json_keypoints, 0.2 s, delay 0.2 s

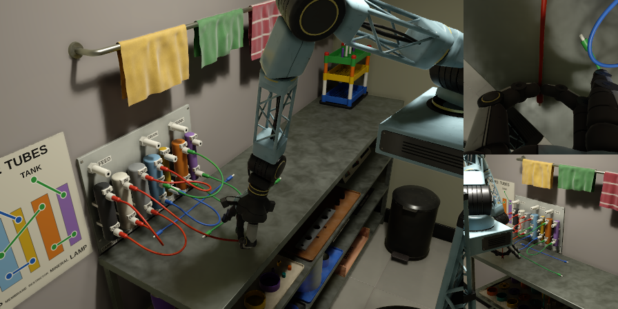R 473 421 36, 20 21 -96, 82 -57 5, 0, tips 0 -14 159, 30 106 172, 0 9 161, -30 108 170. Base. Camera -221 1161 867, 62 -64 -46, -73 -68 -4
{"arm": {"points": [449.3, 396.1, 150.9, 465.2, 426.7, 35.5, 481.6, 415.2, 36.5], "thumb": [0.0, -13.5, 158.6], "index": [30.3, 106.1, 171.5], "middle": [0.0, 9.3, 160.7], "ring": [-30.3, 108.3, 170.1]}, "base": [0.0, 0.0, 0.000]}

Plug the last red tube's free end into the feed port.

{"arm": {"points": [451.5, 410.2, 176.9, 458.3, 428.9, 58.1, 474.7, 417.4, 59.0], "thumb": [0.0, -5.8, 154.2], "index": [30.3, 108.7, 170.1], "middle": [0.0, -2.2, 154.3], "ring": [-30.3, 108.3, 169.8]}}
